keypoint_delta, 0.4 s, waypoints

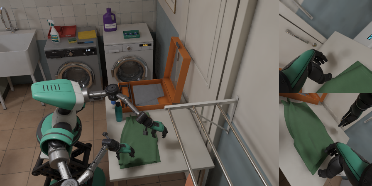R -116 1323 1034, -2 100 -1, 87 2 50, 64, tips 15 7 124, 21 87 125, 4 85 125, -12 87 122, -28 90 109. L 114 1270 1150, 5 99 14, -100 6 -2, 43, tips 15 -18 124, 21 -76 125, 4 -76 125, -12 -77 121, -28 -79 109. Base. Camera 1418, -1 62 79, 100 1 0

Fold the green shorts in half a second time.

R498505500532500510468499491t500517499i500486500m500491500r500491500l500488500 L497513484489500490498504487t500500500i500500500m500500500r500500500l500500500 B500500500
